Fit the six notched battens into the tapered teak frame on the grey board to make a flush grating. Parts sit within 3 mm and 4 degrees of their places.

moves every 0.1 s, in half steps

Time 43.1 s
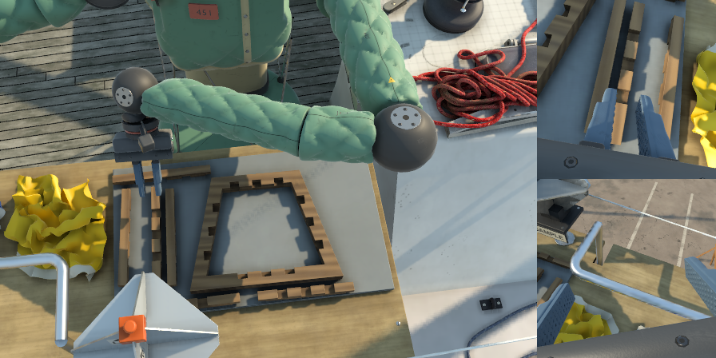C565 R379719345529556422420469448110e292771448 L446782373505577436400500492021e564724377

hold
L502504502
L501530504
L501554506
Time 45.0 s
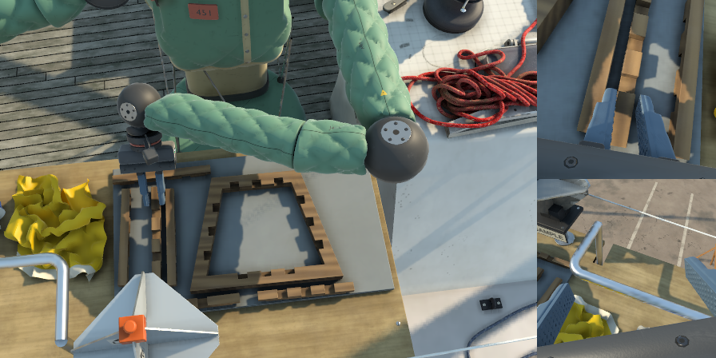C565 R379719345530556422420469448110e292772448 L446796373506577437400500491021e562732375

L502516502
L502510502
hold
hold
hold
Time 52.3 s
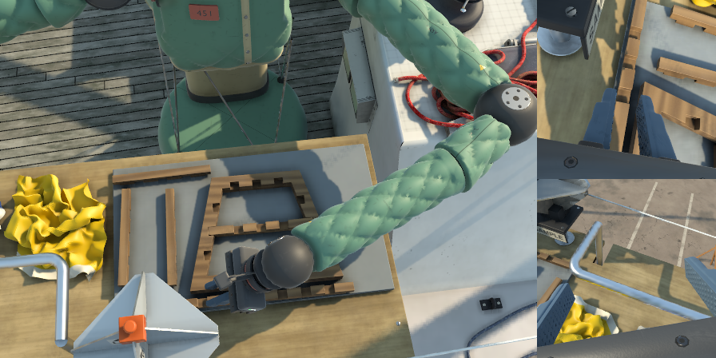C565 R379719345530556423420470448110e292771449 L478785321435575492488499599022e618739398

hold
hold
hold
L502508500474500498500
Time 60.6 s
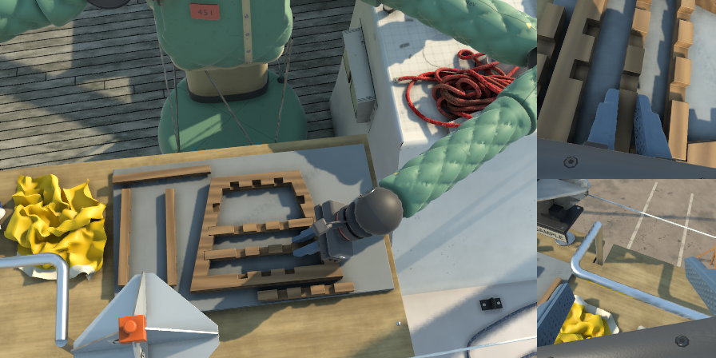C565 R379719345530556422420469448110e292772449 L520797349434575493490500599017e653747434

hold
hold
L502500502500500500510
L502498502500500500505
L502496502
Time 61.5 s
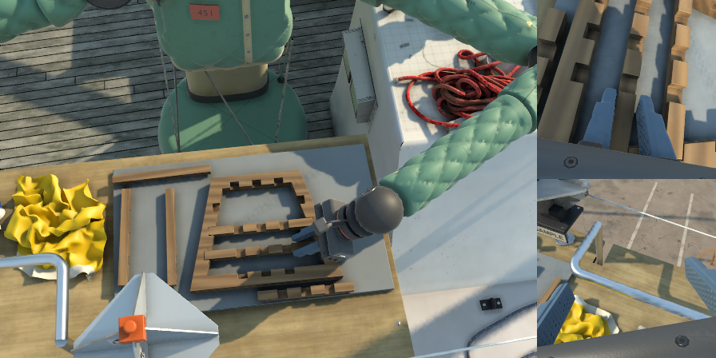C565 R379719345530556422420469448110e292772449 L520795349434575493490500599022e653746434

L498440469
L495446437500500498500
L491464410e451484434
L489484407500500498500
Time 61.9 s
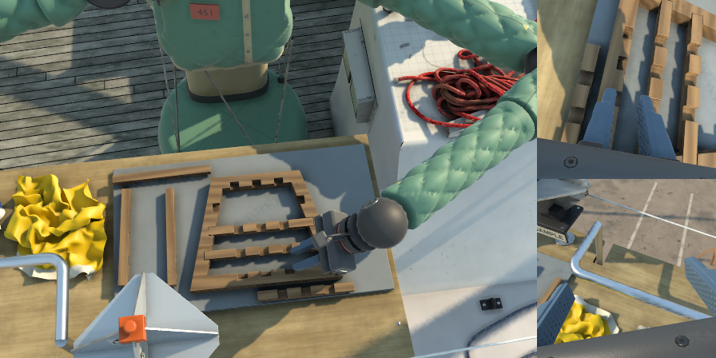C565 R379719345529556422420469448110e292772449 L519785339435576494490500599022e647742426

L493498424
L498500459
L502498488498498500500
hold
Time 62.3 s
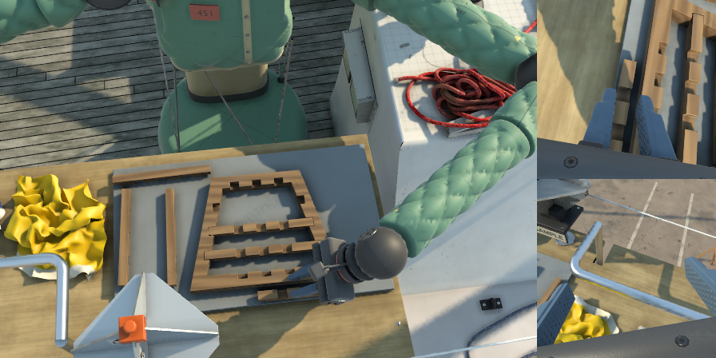C565 R379719345530556423420469448110e292772449 L518784325436576494490500599022e642742420

hold
hold
hold
hold
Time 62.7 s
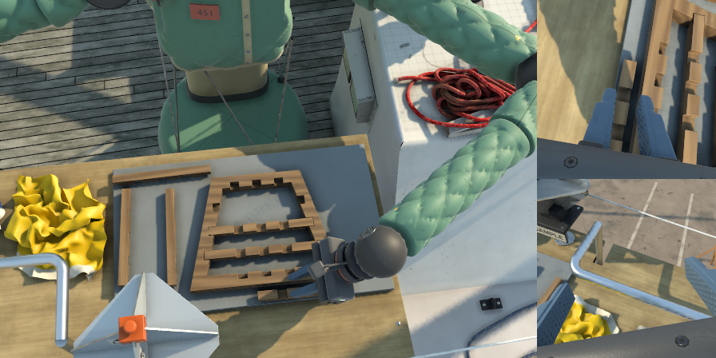C565 R379719345530556422420469448110e292772449 L518784325436576493489500599022e642742420

L502498500
hold
hold
hold
L502510502476500497500
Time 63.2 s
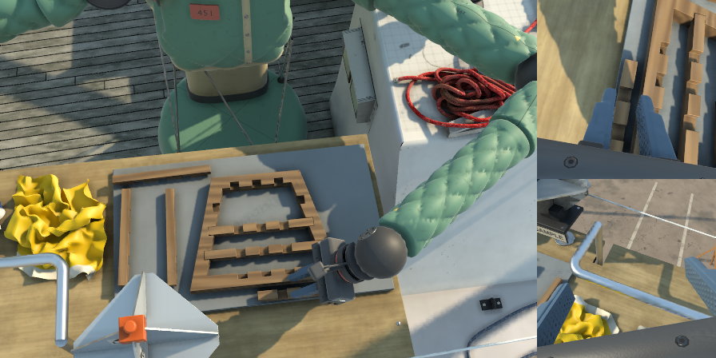C565 R379719345530556422420469448110e292772449 L518784325436576493489500599022e642742420

L502520502452500495500
L502522502442500494500
L502520500446500494500e521506525
L500524502466500497500
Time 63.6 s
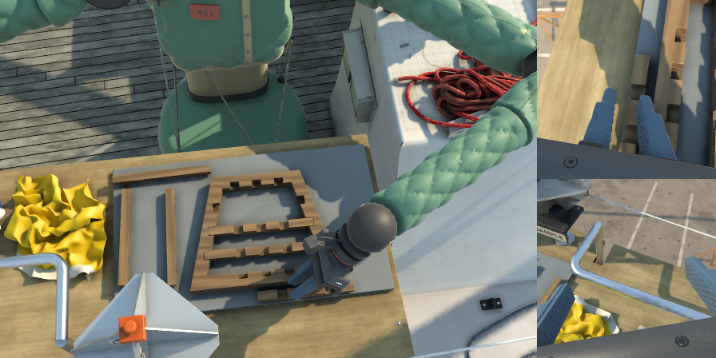C565 R379719345530556422420469448110e292772449 L518790325439571465490537592022e647743426

L500522502488500500500
L502520500
L502510500
L502504502
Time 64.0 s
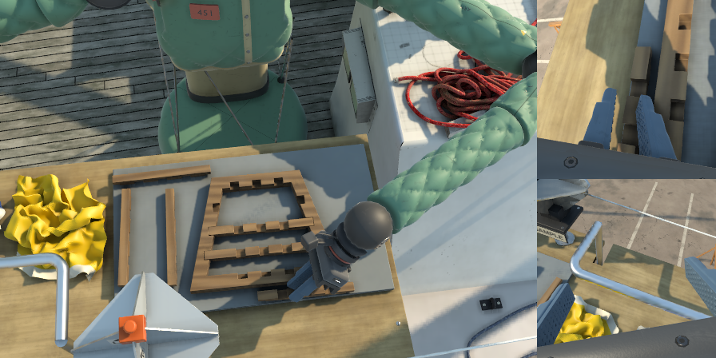C565 R379719345530556423420470448110e292772449 L518794325439569461490542590022e648745427

L502500502
L502500498
L501500492
L501500492
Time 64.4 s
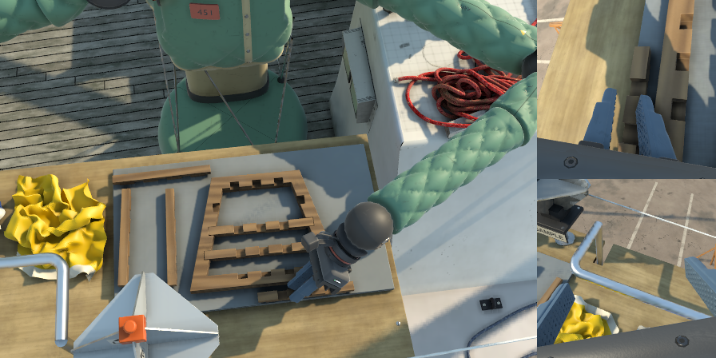C565 R379719345530556422420469448110e292772449 L518794324439569461490542590022e648745427

L501498494
L503492496
L502484498504500501500
L502482502524500501500
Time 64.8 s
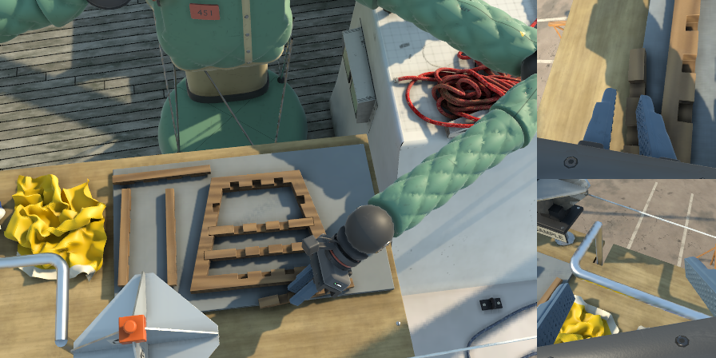C565 R379719345530556422420469448110e292772449 L518793323439569462490541591022e647745426

L501486506546500505500
L499488508554502506500e466498459
L501490508552502506500
L501490506534500503500
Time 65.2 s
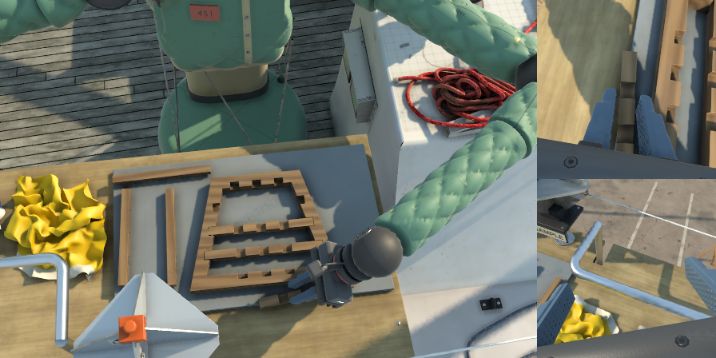C565 R379719345530556423420469448110e292772449 L518791323437576486490510599022e642744420

L501494504512500502500
hold
hold
L502504502498486500500
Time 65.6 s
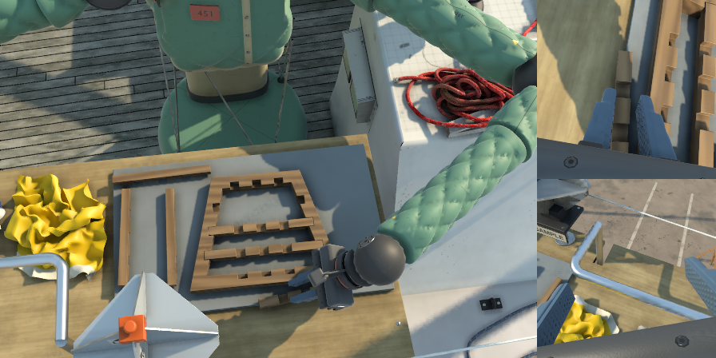C565 R379719345530556422420469448110e292772449 L518790324436576494490500599022e641744419

L502508502500476500500
L504508503500482500500
L504508503
L502512500
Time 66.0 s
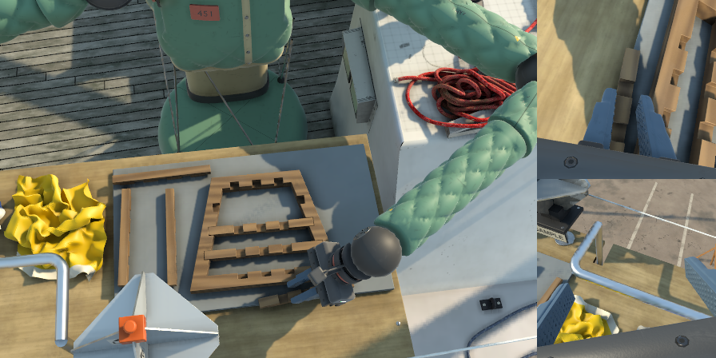C565 R379719345530556422420469448110e292772449 L518792324437576486478500598022e643743421

L502518500
L502522502
L502524502
L502516502
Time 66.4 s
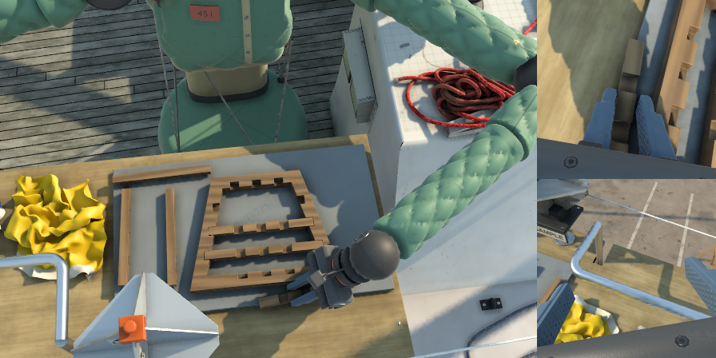C565 R379719345530556422420469448110e292772449 L518798324437576486478500598022e643746421

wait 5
L502496502
hold
hold
hold
L502496502500500500478
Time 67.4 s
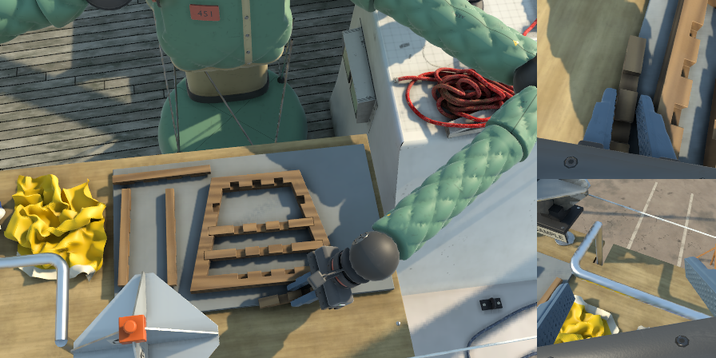C565 R379719345530556422420469448110e292772449 L518798324437576486478500598022e643746421

hold
hold
hold
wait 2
L500486502
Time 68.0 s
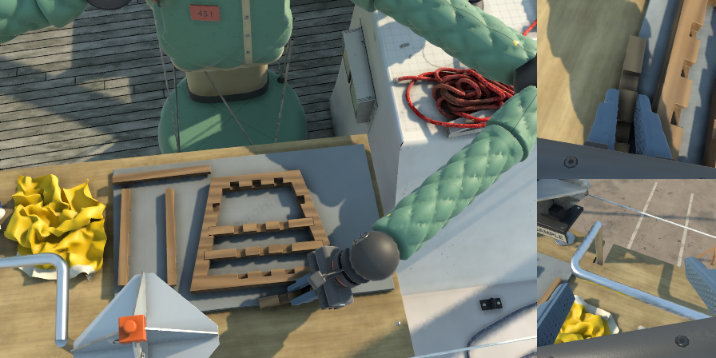C565 R379719345530556422420469448110e292772449 L518798324437576486478500598017e643746421

L499472504
L496452514e495478495
L487438531500502500500e498470500
L470448566500504500500e507476509
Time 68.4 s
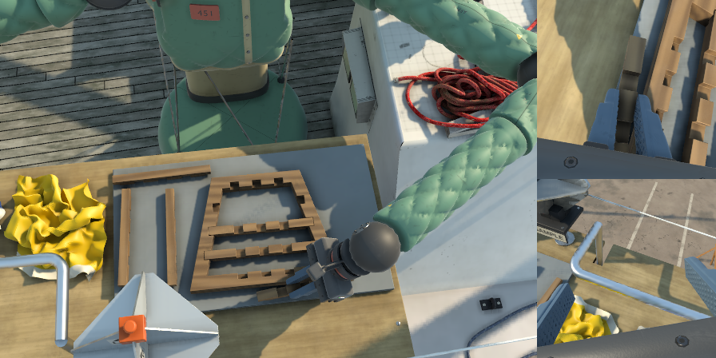C565 R379719345530556422420469448110e292772449 L517789327437576486479500598017e643741422

L453468598500506500500e508484511
L445484613500508500500e507490509
L445496613500510500500e503494505
L445508615502510500500e500496500
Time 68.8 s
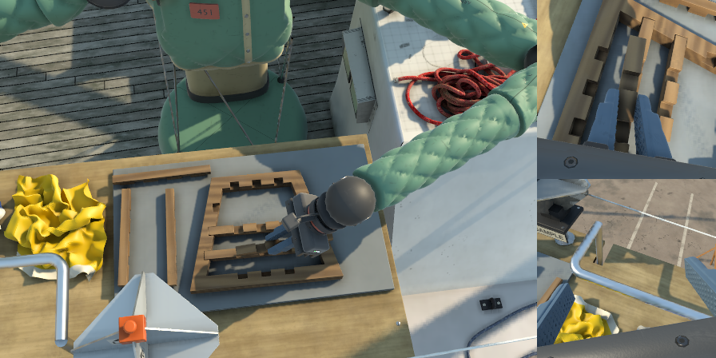C565 R379719345530556422420469448110e292772449 L507785346437577488483501598017e645737425

L445516615502508502500e498498498
L453520600500508502500
L462520583500508500500
L479512547
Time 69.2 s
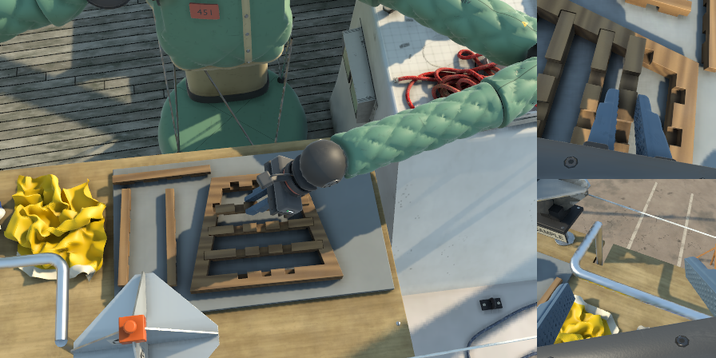C565 R379719345530556422420469448110e292772449 L495790371436576493489500599017e645736425

L494502515
hold
hold
L502506502
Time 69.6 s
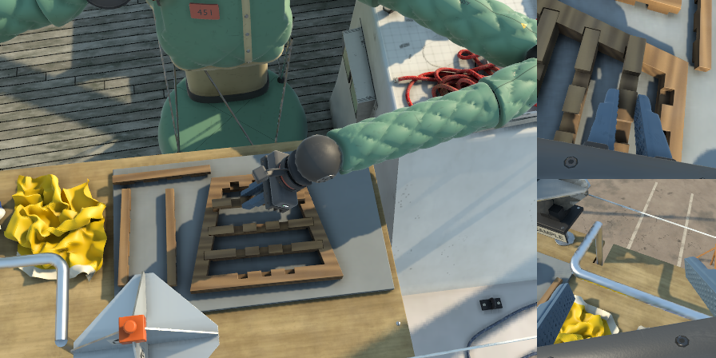C565 R379719345530556422420469448110e292772449 L494790373436576494490500599017e645737424

L502516502
L502518502
L502514500
L502512500
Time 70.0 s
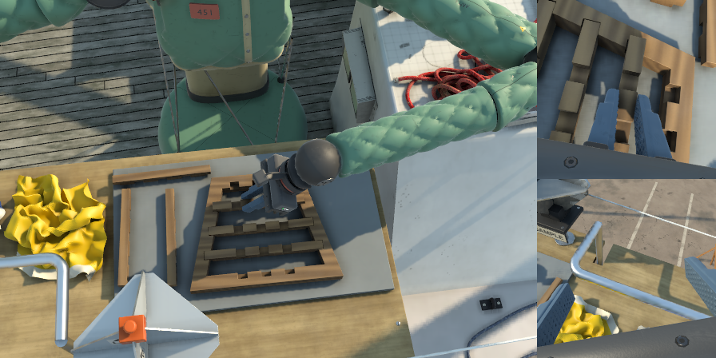C565 R379719345530556422420469448110e292772449 L494794373436576494490500599017e645739424

L502512502
L502510502
L502508502
L502504502
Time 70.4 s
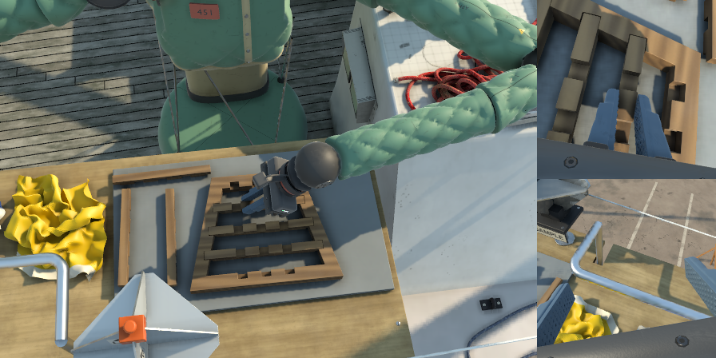C565 R379719345530556422420469448110e292772449 L494797373436576493490500599017e645740424

hold
hold
L502502502500500500513
L502500502
L502498502e497498495
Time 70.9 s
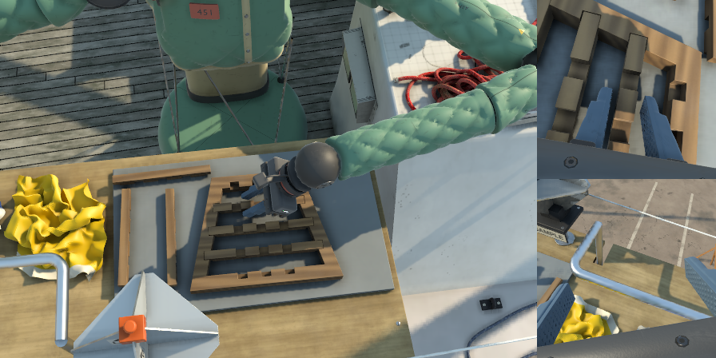C565 R379719345530556422420469448110e292772449 L494797373436576494490500599030e645740424

L502492502e495492495
L502486502
L497474504
L489456506
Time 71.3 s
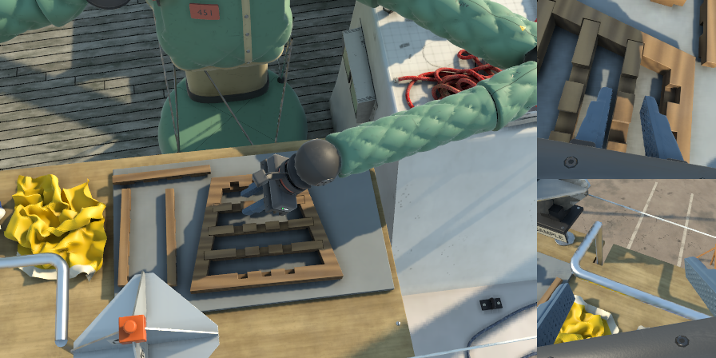C565 R379719345530556422420469448110e292772449 L493793373436576493490500599030e645738424

L472440512
L442444522
L415456530500498498500e437456436
L404474535e422456428
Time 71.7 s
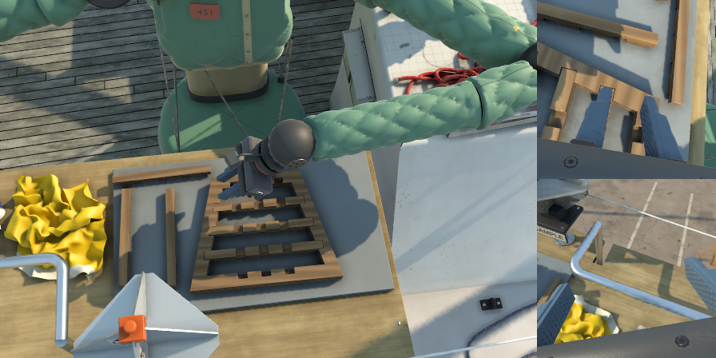C565 R379719345529556422420469448110e292772449 L479783377437577493489500599030e637730416

L404484535500498498500e419464430
L404492536e411470430
L404494536
L404500536500498498500
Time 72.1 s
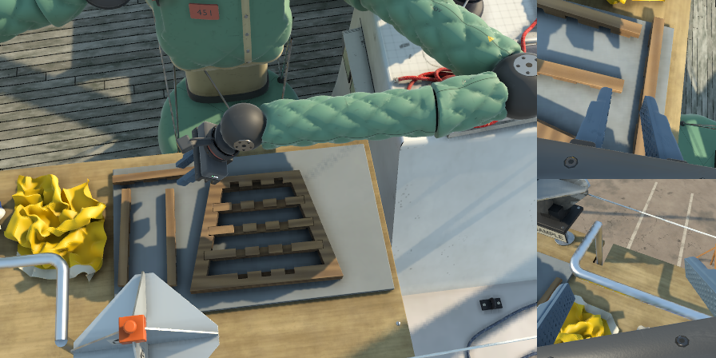C565 R379719345530556422420469448110e292771449 L460782384438578493488500599030e618722402

L406502535
L414508532e405484448
L431512526498500500500e421494458
L463506517
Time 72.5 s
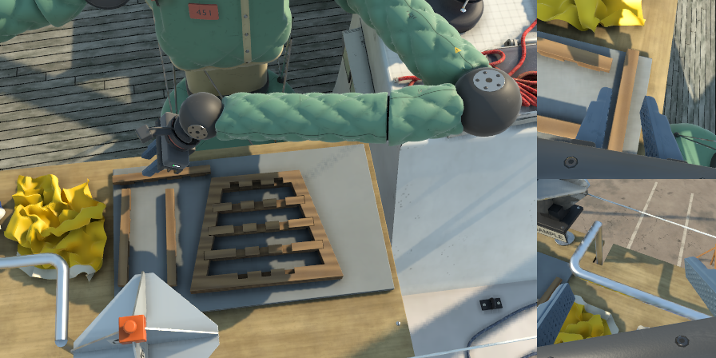C565 R379719345530556423420470448110e292771449 L441784390439579492487500599030e599717390

L491502507
hold
hold
L500530502
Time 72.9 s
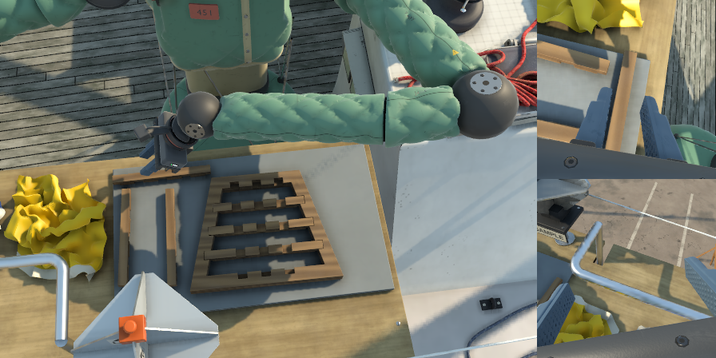C565 R379719345530556422420469448110e292771449 L440785391439579492487500599030e597718390

L500562500
L502564500e490544486
L502548502e494534489
L501522504e493518493
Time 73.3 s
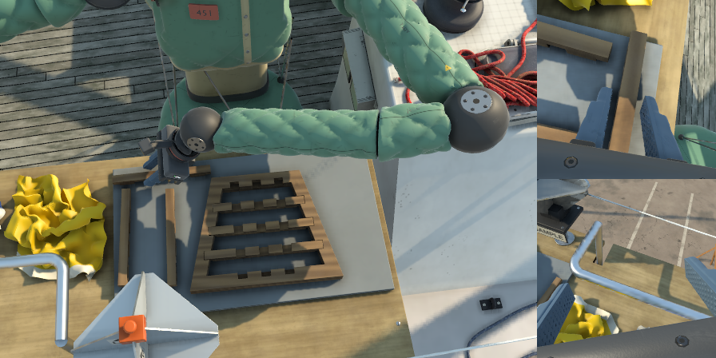C565 R379719345530556423420470448110e292771449 L440797390439579492488500599030e596726387

L501506504
hold
hold
L502498500500498500470
hold
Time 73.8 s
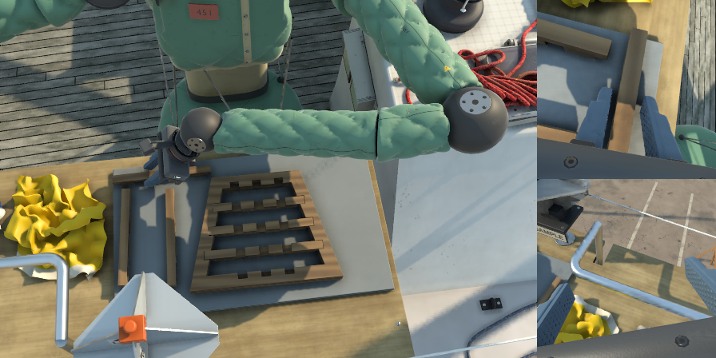C565 R379719345530556422420469448110e292771449 L440798390439579492487500599030e596726387

L502496502500500500500
hold
hold
L502498502
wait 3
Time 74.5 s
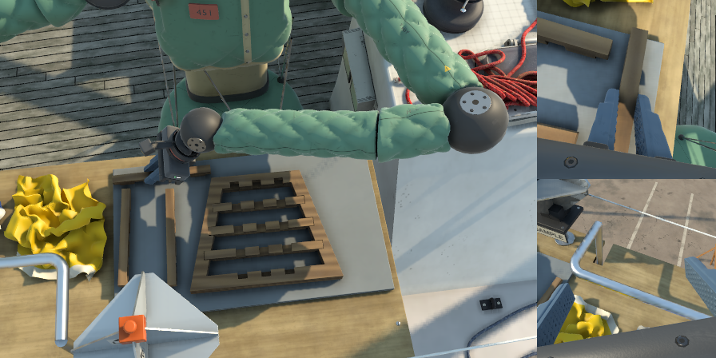C565 R379719345530556422420469448110e292771449 L440798391439579492487500599017e596726387

L502486502
L502472502
L508452497500494500500
L522438489500484500500e518462517
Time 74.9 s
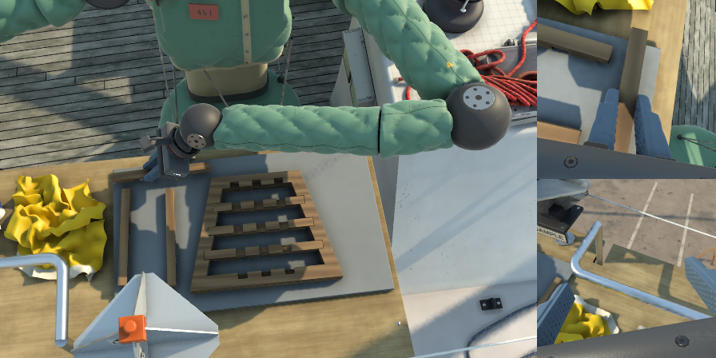C565 R379719345530556422420469448110e292771449 L441793390439579491485500599017e597723388

L546446472500468500500e534462527
L569466456500450500500
L580482449500442500500
L584488448500440500500
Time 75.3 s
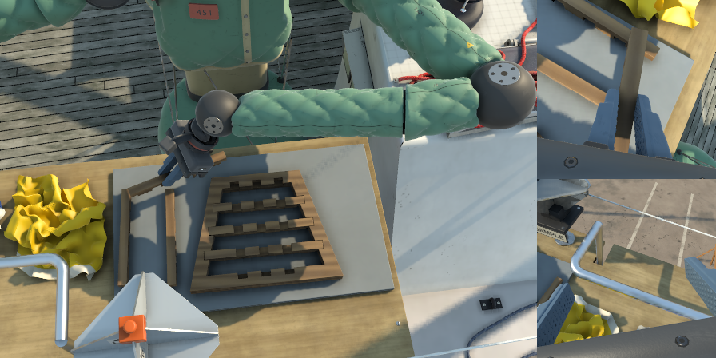C565 R379719345530556422420469448110e292771449 L454785381445579472454500589017e607718395

L582494449498442500500e537502524
L584498448498440500500e531500521
L584498452500440498500e526502516
L586498452500440498500e522504513
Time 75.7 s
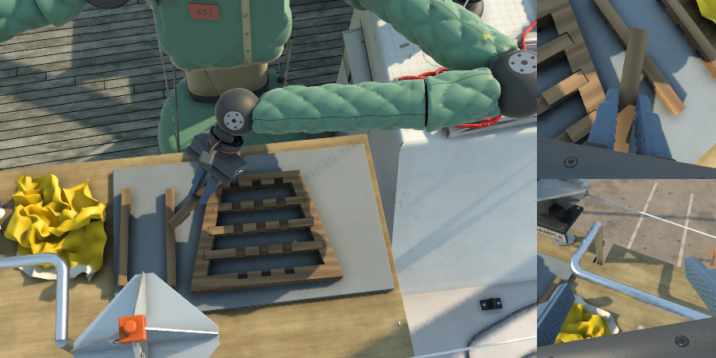C565 R379719345530556422420470448110e292771449 L472784370463579451420500560017e616718401

L584500454498442500500e516502512
L588502452498440500500e513502510
L588508454500440498500e509504505
L585514456500442498500e506510501
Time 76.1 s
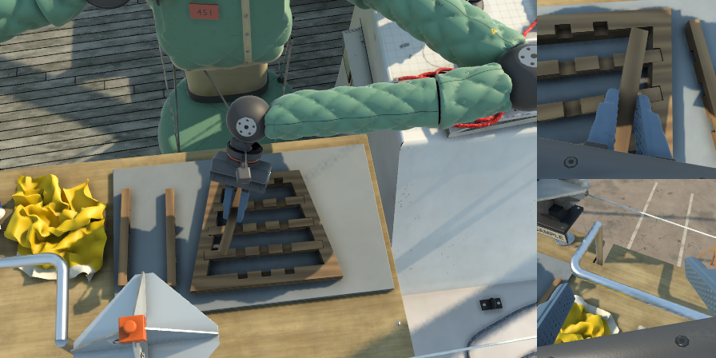C565 R379719345530556422420469448110e292771449 L490786359487579440402500520017e620718404

L576520463500448498500e503518496
L563520469500458498500e499518494
L537512485500476498500e497512493
Le495504495
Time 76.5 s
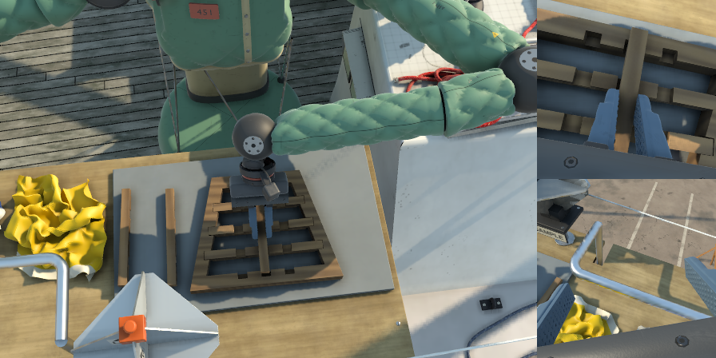C565 R379719345530556422420469448110e292772449 L503789353506579439400500491017e622721404

hold
L500498502
hold
L502508502500500502500
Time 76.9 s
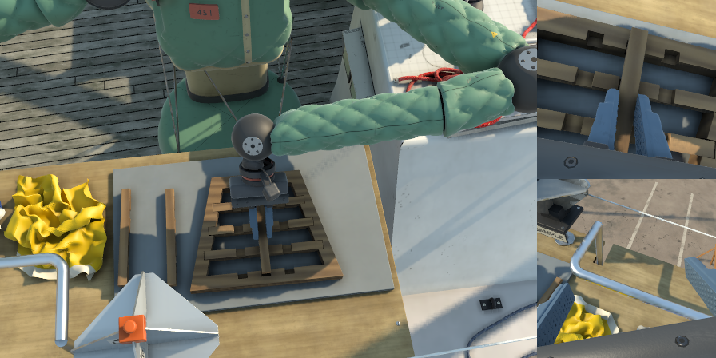C565 R379719345530556422420469448110e292771449 L503790353507579439401501490017e621720404

L500518502
L500520502
L500518502
L502514502
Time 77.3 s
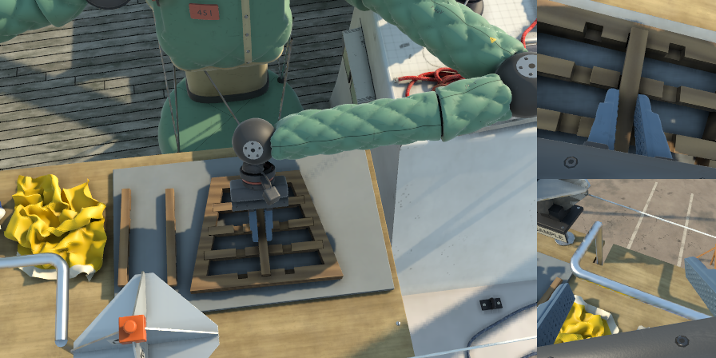C565 R379719345530556422420469448110e292771449 L503794353506579439401500490017e621724403

L502512502
L502512502e495508493
L502510502e495502495
L502504502e495506495
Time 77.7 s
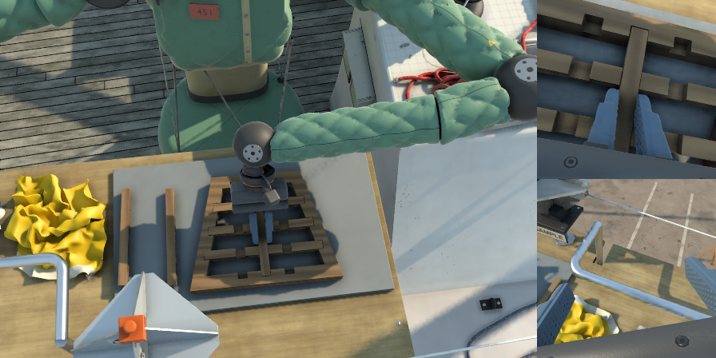C565 R379719345530556422420469448110e292771449 L503797353506579439401500490017e621724403

hold
hold
hold
L502502502500500500513
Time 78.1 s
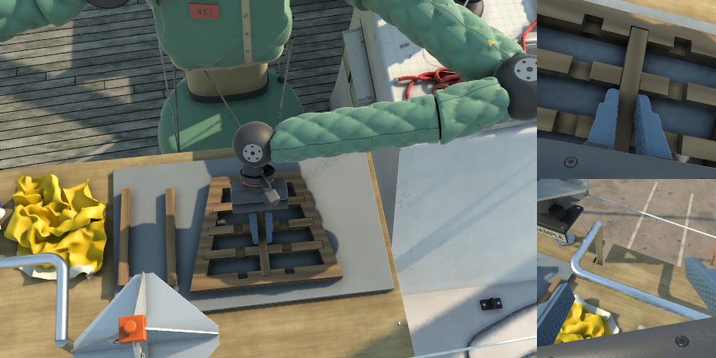C565 R379719345530556422420469448110e292772449 L503797353506579438401500490017e621725403

L502500502
hold
L502496502
L502486502
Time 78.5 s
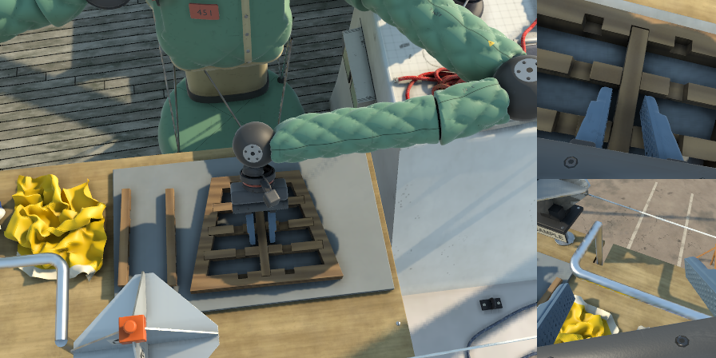C565 R379719345530556422420469448110e292771449 L503797353507579439401500490030e621725403

L498474502
L488454502
L470438500e470468485
L438442495e438466465
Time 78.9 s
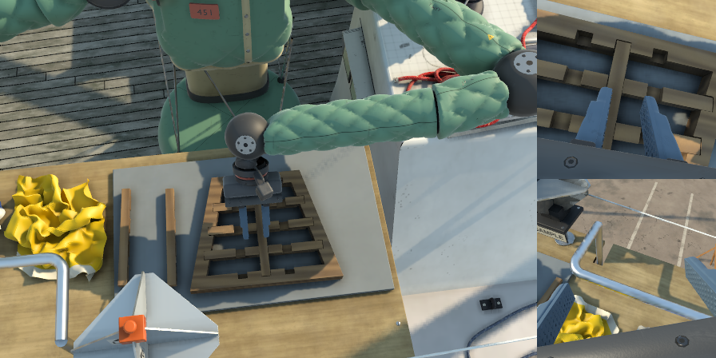C565 R379719345529556422420469448110e292771449 L498787352506579438401500490030e619720402

L406456492498500500500e409470446
L394474491e396482440
L394484493498502500500e395492444
L394494493e392500448
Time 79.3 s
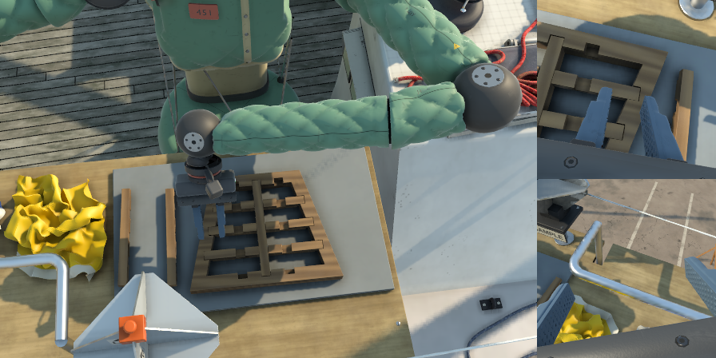C565 R379719345530556423420470448110e292771449 L475782350506578438400500490030e598714391

Re505510493 L396500493498502502500e392504454
L408506495
L426510495498500500500
L460508498498500500500
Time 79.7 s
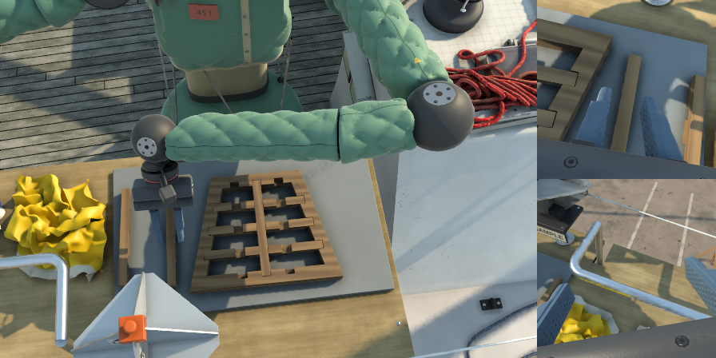C565 R379719345530556422420470448110e292772448 L456784348507577437400501490030e577715382

L490500501
hold
hold
L500532502
